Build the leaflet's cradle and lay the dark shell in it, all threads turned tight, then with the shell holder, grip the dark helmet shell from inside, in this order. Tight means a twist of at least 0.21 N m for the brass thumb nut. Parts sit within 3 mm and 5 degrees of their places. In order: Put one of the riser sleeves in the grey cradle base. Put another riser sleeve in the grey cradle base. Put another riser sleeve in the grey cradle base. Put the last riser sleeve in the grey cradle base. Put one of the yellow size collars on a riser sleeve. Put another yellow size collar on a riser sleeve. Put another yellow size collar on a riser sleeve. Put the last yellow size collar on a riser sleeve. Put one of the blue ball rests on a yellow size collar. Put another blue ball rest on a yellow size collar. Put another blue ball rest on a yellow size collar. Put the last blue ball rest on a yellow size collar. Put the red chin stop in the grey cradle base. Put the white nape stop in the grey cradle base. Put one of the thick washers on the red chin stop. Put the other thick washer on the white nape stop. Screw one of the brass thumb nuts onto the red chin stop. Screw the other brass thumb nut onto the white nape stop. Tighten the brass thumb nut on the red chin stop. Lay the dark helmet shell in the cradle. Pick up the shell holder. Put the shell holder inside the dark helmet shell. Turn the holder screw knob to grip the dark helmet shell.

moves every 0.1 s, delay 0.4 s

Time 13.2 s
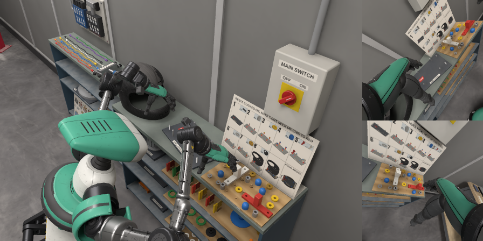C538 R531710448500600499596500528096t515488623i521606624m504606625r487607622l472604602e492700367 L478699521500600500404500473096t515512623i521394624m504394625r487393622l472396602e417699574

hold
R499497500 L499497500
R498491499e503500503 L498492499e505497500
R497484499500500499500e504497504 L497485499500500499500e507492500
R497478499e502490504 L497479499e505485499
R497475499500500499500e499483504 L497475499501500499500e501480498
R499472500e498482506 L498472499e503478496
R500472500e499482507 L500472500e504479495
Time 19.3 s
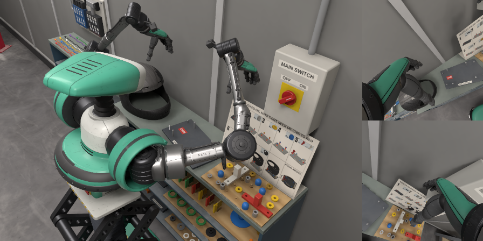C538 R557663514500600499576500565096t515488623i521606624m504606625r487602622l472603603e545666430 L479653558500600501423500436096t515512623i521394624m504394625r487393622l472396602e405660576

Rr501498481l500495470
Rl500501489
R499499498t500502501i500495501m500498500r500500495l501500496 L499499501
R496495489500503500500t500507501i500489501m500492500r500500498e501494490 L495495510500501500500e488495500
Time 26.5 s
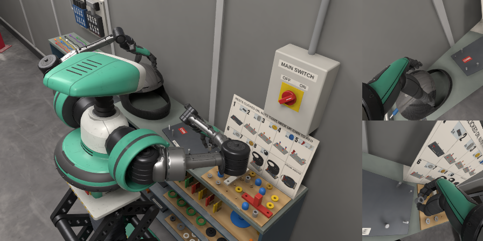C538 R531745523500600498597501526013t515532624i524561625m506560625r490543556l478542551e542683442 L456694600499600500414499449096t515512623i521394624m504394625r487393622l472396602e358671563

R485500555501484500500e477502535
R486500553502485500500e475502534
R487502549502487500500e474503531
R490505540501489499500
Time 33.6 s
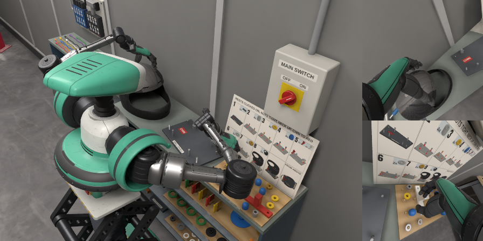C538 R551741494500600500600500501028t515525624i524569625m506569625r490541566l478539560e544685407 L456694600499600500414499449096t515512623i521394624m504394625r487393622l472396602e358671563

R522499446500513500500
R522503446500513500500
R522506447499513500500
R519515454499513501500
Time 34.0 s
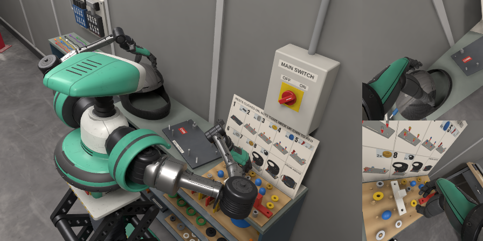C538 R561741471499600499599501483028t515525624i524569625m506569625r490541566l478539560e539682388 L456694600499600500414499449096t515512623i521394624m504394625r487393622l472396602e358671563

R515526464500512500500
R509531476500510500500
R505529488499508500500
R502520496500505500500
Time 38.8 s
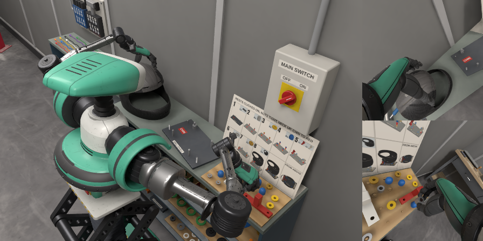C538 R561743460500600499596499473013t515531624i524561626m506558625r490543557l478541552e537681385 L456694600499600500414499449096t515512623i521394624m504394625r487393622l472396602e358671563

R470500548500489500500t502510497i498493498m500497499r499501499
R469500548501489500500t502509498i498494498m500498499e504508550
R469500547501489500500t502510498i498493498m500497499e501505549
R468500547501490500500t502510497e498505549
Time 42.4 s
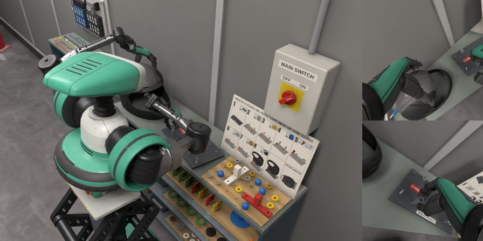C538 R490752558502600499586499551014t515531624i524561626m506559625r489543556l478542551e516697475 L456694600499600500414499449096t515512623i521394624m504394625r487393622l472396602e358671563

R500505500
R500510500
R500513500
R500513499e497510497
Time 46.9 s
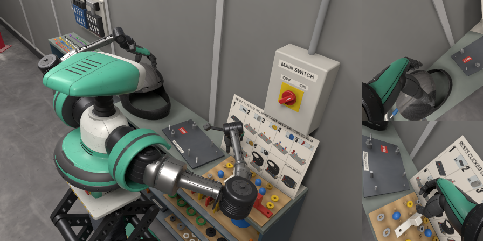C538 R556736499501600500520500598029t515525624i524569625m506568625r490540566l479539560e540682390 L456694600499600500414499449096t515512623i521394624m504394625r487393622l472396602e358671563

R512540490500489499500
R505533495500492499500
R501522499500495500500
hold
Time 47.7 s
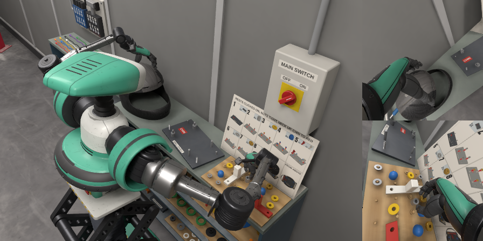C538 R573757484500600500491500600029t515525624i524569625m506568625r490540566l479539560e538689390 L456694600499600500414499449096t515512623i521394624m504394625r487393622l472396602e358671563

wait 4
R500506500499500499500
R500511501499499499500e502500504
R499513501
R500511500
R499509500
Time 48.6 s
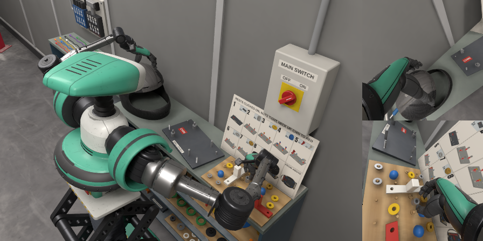C538 R573757484500600500491500600029t515525624i524569625m506568625r490540566l479539560e538689390 L456694600499600500414499449096t515512623i521394624m504394625r487393622l472396602e358671563

R500507500
R500504500
hold
hold
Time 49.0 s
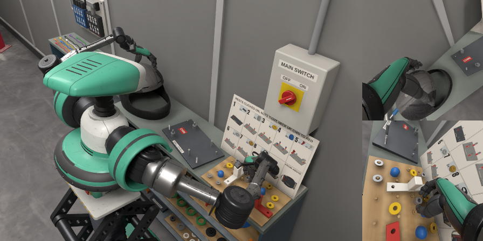C538 R573762484501600499490501599029t515525624i524569625m506568625r490540566l479539560e539689391 L456694600499600500414499449096t515512623i521394624m504394625r487393622l472396602e358671563

Rt500502500i500499500m500498500
Rt500504500i500494500m500496500
Ri500491500
Rt500504500i500497500m500496500
Rt500503500i500497500m500496500
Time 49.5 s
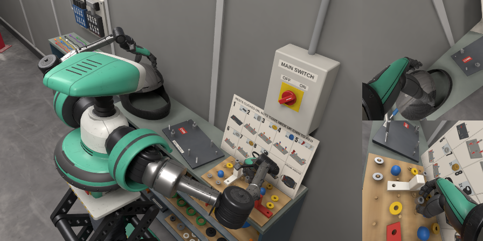C538 R573764484501600499490501599029t515525624i524569625m506568625r490540566l479539560e539690392 L456694600499600500414499449096t515512623i521394624m504394625r487393622l472396602e358671563

Rt500503500i500498500
Rt500503500m500498500
Ri499500500
Rt501507498i499498499m500498499r500501498l500500498
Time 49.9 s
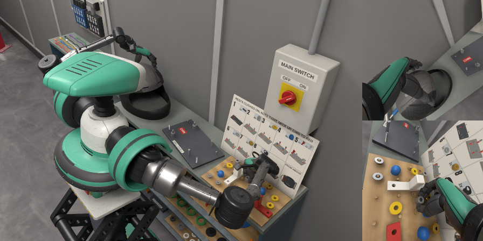C538 R573764484501600499490501599019t515529624i524563625m506564625r490540566l479539560e539690392 L456694600499600500414499449096t515512623i521394624m504394625r487393622l472396602e358671563

Rt501510497i499496499m500497499r500500497
Rm500497498l501500497
R500495500t501507498i499494499m500496499r500500497
R500490500t500505499i499495499m500497499r500500497l501501497
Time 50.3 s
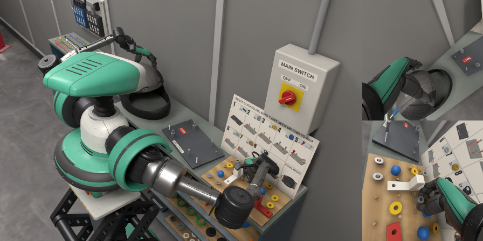C538 R573764484501600499490501599016t515531624i524563625m506561625r490540566l479539560e539690392 L456694600499600500414499449096t515512623i521394624m504394625r487393622l472396602e358671563

R499482500500502500500
R498476501500503501500r500500497l500500498
R497467503500505501500l500500498
R495461508500507500500
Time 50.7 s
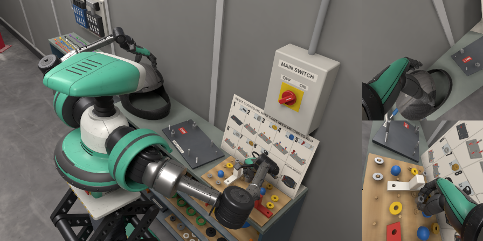C538 R573762484501600499490501599014t515533624i524563626m507560625r490540562l479539556e539689391 L456694600499600500414499449096t515512623i521394624m504394625r487393622l472396602e358671563

R489458518500509500500t501507498r500501498l500501498
R482461527500509500500t501508498i499495498r500501498
R475473537500509500500t501509497m499497499
R471486544500510500500t501510497i499494498r500501499l500501499e510499525
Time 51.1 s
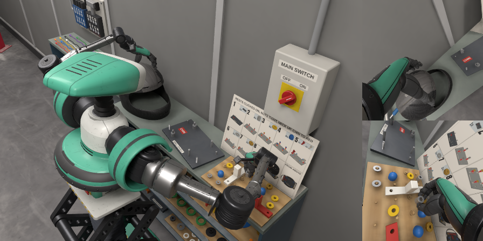C538 R573751485500600499495501600014t515532624i524562626m507560625r490540559l479540553e539685389 L456694600499600500414499449096t515512623i521394624m504394625r487393622l472396602e358671563

R469495548500510500500m500496499r500501499e511501532
R469498548500510500500t501508498l500501499e510503536
R469500547500510500500t501509498i499493498r500501499e509504542
R469500547500510500500
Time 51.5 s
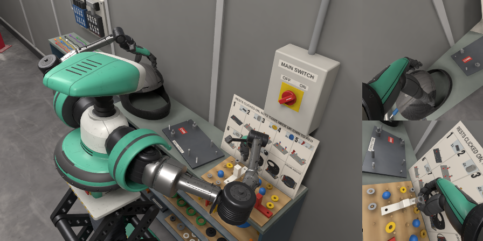C538 R565738497500600499509501600014t515532624i524562625m506560625r490541557l478541552e541684395 L456694600499600500414499449096t515512623i521394624m504394625r487393622l472396602e358671563

R469502547500510500500t501510497r500501499
R470506545501510500500
R474515538501509500500
R480523530500508500500
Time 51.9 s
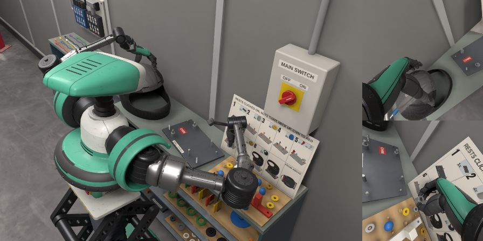C538 R552738517500600498523501597013t515532624i524562625m506559625r490542556l478542551e545685412 L456694600499600500414499449096t515512623i521394624m504394625r487393622l472396602e358671563

R488526518500506500500
R494523508500505500500
R499514502t501508498i499495499m499497499e498503503
Rt501506499m500498499
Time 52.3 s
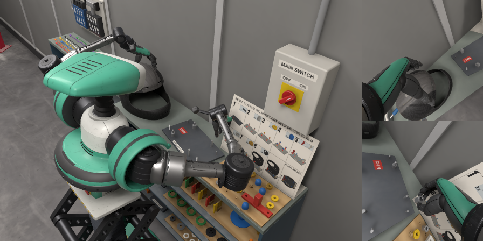C538 R540742535500600499536501593013t515532624i524562625m507559625r490543556l478542551e544690429 L456694600499600500414499449096t515512623i521394624m504394625r487393622l472396602e358671563

R500499499501500499500m500498499
hold
hold
hold
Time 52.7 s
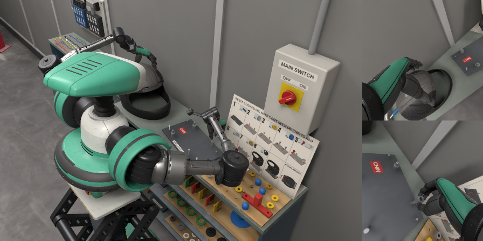C538 R538749538500600498541502591013t515532624i524562625m506560625r490543556l478542551e543692432 L456694600499600500414499449096t515512623i521394624m504394625r487393622l472396602e358671563

Ri500496498r499500501l501500501
Ri500496499m500499500
Rt500506498r500500501
hold
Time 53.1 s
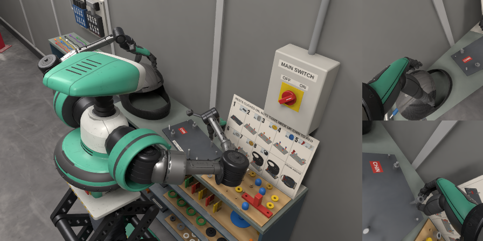C538 R538749538500600499541501591014t515531624i524562625m506559625r490543556l478542551e543692432 L456694600499600500414499449096t515512623i521394624m504394625r487393622l472396602e358671563

hold
R500504500
R499508500
R499508500t501507499m500497499
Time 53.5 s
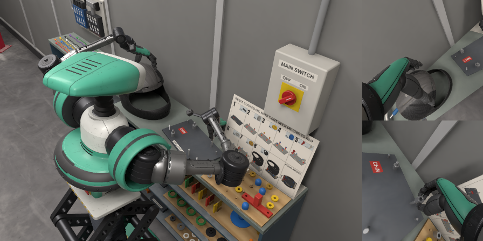C538 R538749538500600499541501591014t515532624i524562626m506560625r490543557l479542552e543692432 L456694600499600500414499449096t515512623i521394624m504394625r487393622l472396602e358671563

R500506500
R500505500
R500505499t502506498m499498499
R500503499t501505499i499497499
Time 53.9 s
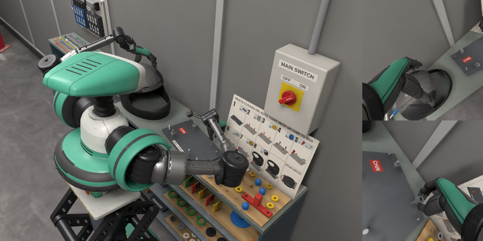C538 R538752538500600499541501591014t514532624i524562626m506560625r490543557l479542552e542693432 L456694600499600500414499449096t515512623i521394624m504394625r487393622l472396602e358671563

Rt501504499m500499499r500500501l500499501
R500500500r500499502l500499502
hold
Ri499496499
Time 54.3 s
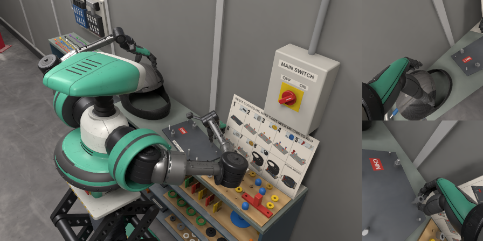C538 R538754538500600499541501591014t515532624i524562626m506560625r490543557l479542552e542694432 L456694600499600500414499449096t515512623i521394624m504394625r487393622l472396602e358671563

R500504500t501505499
R500510500
R499513500
R499513500r500500499
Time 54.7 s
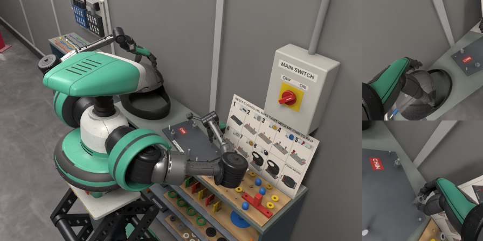C538 R538754538500600499541501591014t515531624i524562626m506560625r490542559l478541553e542694432 L456694600499600500414499449096t515512623i521394624m504394625r487393622l472396602e358671563

R500513500
R500512500
R500508500
R500505500
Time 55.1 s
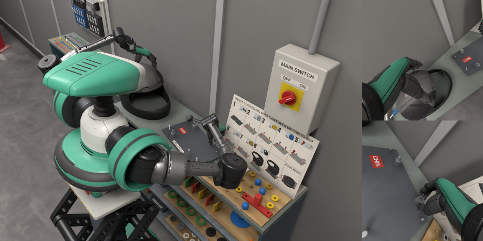C538 R538759538500600499541501591014t515531625i524562626m506560625r490542559l478541554e541696433 L456694600499600500414499449096t515512623i521394624m504394625r487393622l472396602e358671563

hold
hold
hold
Rt500503499i500498499m500499500
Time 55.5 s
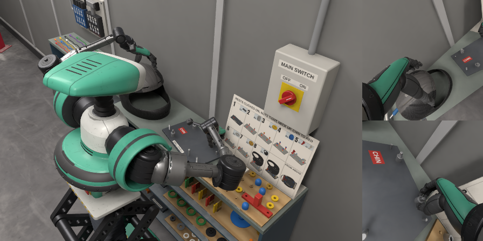C538 R538762538500600499541501591014t515531625i524562626m506560625r490542558l478541554e541698433 L456694600499600500414499449096t515512623i521394624m504394625r487393622l472396602e358671563

Rt500499500i500499500m500499500
Ri500501500m500501500
Rt500498500i500502500m500502500
Rt500498500i500503500m500503500
Rt500497500i500503500m500504500
Rt500495500i500505500m500507500r500500502l500500502
Rr500499504l501498503
Rt500498500r500500504
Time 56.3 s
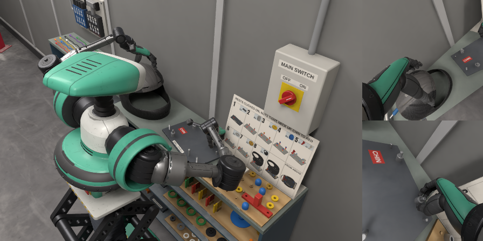C538 R538763538500600499541501591019t515529625i524564625m506562625r490542558l478541554e541698433 L456694600499600500414499449096t515512623i521394624m504394625r487393622l472396602e358671563

Rr500500503l501499503
R500494499500499500500r500500502l500500503
R500484499500496500500r500500502l500500502
R500476497500492499500r500500502l500500502
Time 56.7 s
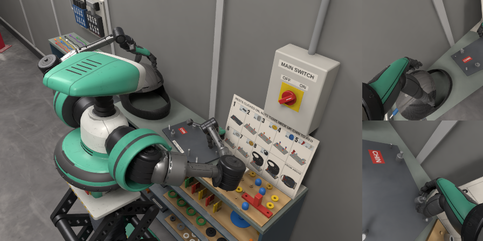C538 R538763538500600499541501591029t515524625i524569625m506568625r490541562l479539556e541698433 L456694600499600500414499449096t515512623i521394624m504394625r487393622l472396602e358671563

R501475494499487498500l500500501e507483491
R502478490499483498500r500499501e507482487
R504483485499481498500r500499501
R505487481500481498500
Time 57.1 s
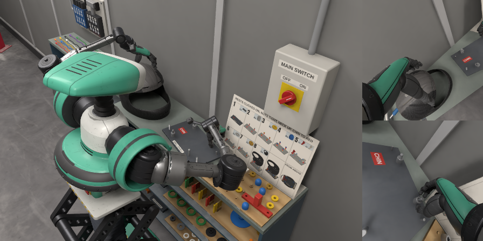C538 R538757537501600499536501593029t515525625i524569626m506569625r490541564l479539559e542696431 L456694600499600500414499449096t515512623i521394624m504394625r487393622l472396602e358671563

R506490478500482498500
R508493478500482498500
R510496478500481498500
R512498479500481498500
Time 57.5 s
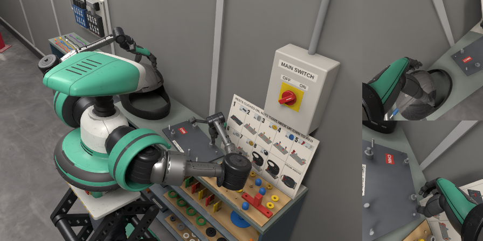C538 R539750532505600499511501599029t515525625i524569626m506569625r490540566l479539560e544690425 L456694600499600500414499449096t515512623i521394624m504394625r487393622l472396602e358671563

R514499480500482498500
R517500481500482498500
R519500483500481498500
R520500486500481498500
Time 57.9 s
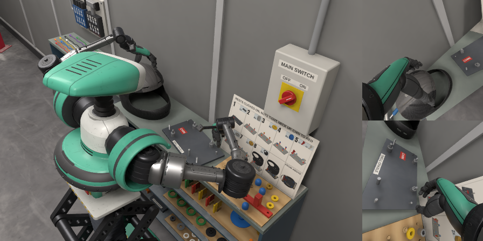C538 R543748523508600501484500599029t515525625i524569626m506569625r490540566l479539560e545688416 L456694600499600500414499449096t515512623i521394624m504394625r487393622l472396602e358671563

R521502488500481498500
R522504490501481498500
R522505491502481498500e500503506
R521508492501482498500e500503510
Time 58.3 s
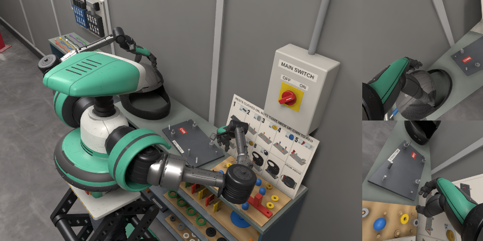C538 R552748515511599504456501590029t515525625i524569626m506569625r490540566l479539560e544688412 L456694600499600500414499449096t515512623i521394624m504394625r487393622l472396602e358671563

R521510493501482497500e500505514
R516515495502482498500e499507516
R511517496502483498500
R506515498501487499500
